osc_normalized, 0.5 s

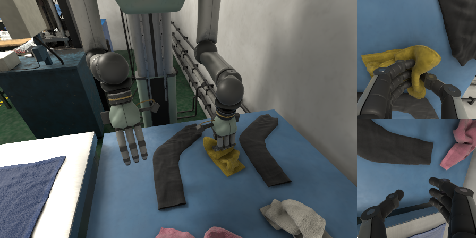R 525 -127 981, 37 6 -93, 92 14 37, 50, tips 0 -35 145, 23 32 146, 0 33 147, -23 33 146. L 461 168 888, -12 4 -99, -99 -8 12, 11, tips 0 13 144, 23 -11 145, 0 -15 147, -23 -13 146. Base. Camera 898 -68 1378, -77 15 -62, 21 98 -2

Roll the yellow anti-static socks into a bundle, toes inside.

[0.000, 0.000, 0.000, 0.000, 0.000, 0.000, 0.21, 0.000, 0.000, 0.000, 0.000, 0.000, 0.000, 0.000, 0.000, 0.000, 0.000, 0.000, 0.000, 0.057, -0.003, -0.012, 0.118, 0.397, 0.089, 1.00, 0.000, 0.010, 0.005, 0.000, -0.006, 0.003, 0.000, 0.000, 0.000, 0.000, -0.007, 0.003, 0.000, 0.000, 0.000]
